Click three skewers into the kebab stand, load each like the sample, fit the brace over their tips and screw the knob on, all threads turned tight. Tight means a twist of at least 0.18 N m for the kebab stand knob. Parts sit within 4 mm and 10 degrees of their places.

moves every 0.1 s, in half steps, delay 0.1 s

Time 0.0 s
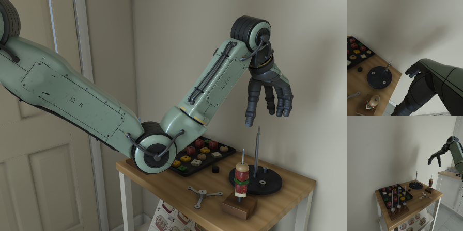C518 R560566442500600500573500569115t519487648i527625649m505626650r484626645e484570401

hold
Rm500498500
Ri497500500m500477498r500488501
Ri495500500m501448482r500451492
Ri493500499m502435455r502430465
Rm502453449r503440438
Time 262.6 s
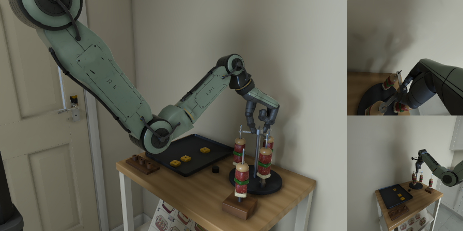C518 R574593487502600500600498508011t520533649i521573650m508554576r486551567e481575435

Rt501506499i501494499
Rt500499500i500499500
Ri500501500
Rt500499500
Ri500501500
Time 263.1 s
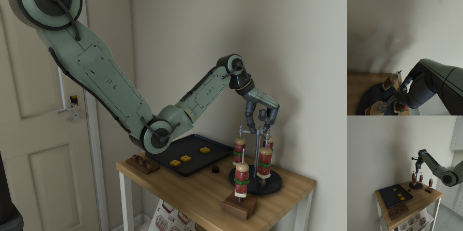C518 R574593487501600500600498508014t520531649i521574651m508554576r486551567e481575435

Rt500499500i500501500
Rt500495500i499505500m500500501r500500501
Rt500492499i498510499m500499506r500498506
Rt500491499i498512499m500499505r500497508
Rt500496500m500499509r500497508
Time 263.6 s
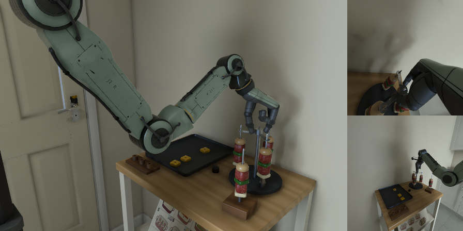C518 R574593487501600500600499508025t520524648i520583650m508553581r486549572e481575435

Rt500500501r500499506
R500500500t500502500m500500507r500500504
R500486502t500502500m500500503
R497462503m500500502r500500502
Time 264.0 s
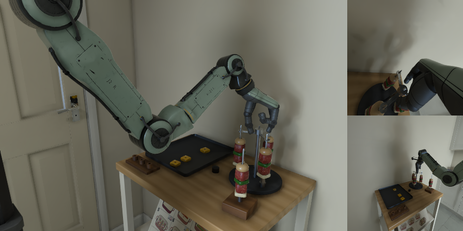C518 R574592487501600500600499508027t520524649i519588650m508552588r486548579e481575435

R482450516498492500500r500500501
R454452538496482501500
R433474556496474501500m499501501
R421510561496470501500
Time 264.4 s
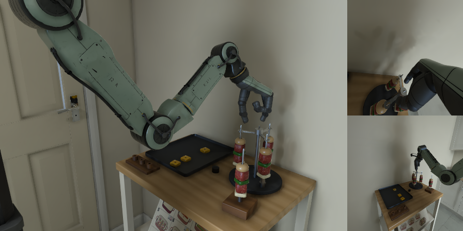C518 R565583495502600498598499520027t520524649i519588650m508552589r486548580e480574439

R421540555498468501500
R424556547500468500500
R430570540500470502500
R438580532500470502500
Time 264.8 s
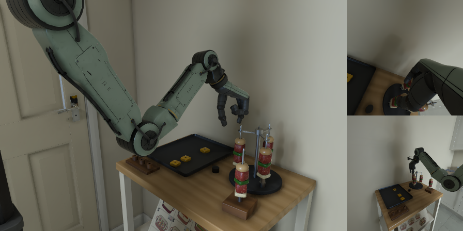C518 R548595506502600497590499543027t520524649i519588650m508553589r486548580e469580437

R449588522501470502500
R462598511503470503500
R478602499505474503500
R490602491505478503500
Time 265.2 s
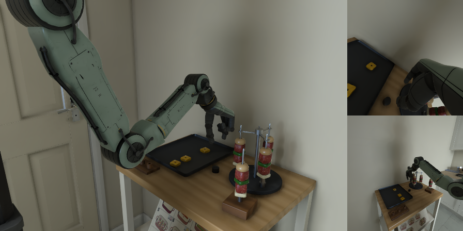C518 R539616509501600498578500562027t520524649i519588650m508553589r486548580e461585429

R496588491503484503500
R499566494502492500500
R500542498502496500500
R500518500
